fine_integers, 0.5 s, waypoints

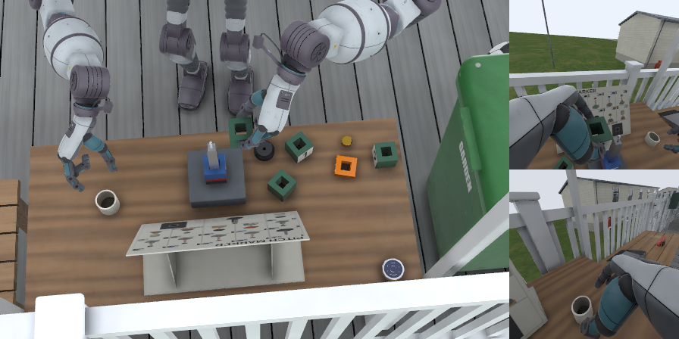R 721 -159 108, 43 41 -81, 68 -73 0, 48, tips 22 11 154, 21 105 154, 9 54 93. L 634 226 328, 12 -56 -82, -98 -22 0, 31, tips 22 -22 153, 22 -92 155, 9 -56 79. Camera 1290 356 1804, -35 -6 -93, -14 99 -1
72080,-15901,10791,-25873,-10227,-8475,4831,2179,1098,15352,2136,10495,15445,880,5442,9275,63392,22636,32784,20964,-16733,6548,3140,2163,-2222,15311,2163,-9199,15459,892,-5605,7869

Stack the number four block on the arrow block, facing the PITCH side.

72135,-15954,10737,-25863,-10222,-8471,4831,2176,1076,15301,2125,10449,15440,881,5445,9321,65232,15462,30575,21041,-16669,6551,1622,2363,-4926,14713,2562,-6400,14762,894,-5614,7871
